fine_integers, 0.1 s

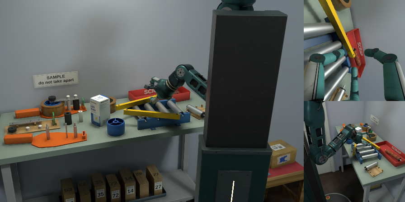R 365 272 127, 82 36 -45, 58 -49 65, 57, tips 0 -36 153, 32 18 153, -32 18 153. Base. Camera -1199 275 743, 92 1 -39, 2 -100 1
36526,27169,12664,20409,14573,15169,5650,0,-3636,15259,3190,1842,15273,-3157,1823,15260,0,0,0

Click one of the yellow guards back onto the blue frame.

36940,28546,13423,15106,17807,16191,5669,0,-3672,15242,3166,1859,15278,-3122,1860,15264,2,0,-3
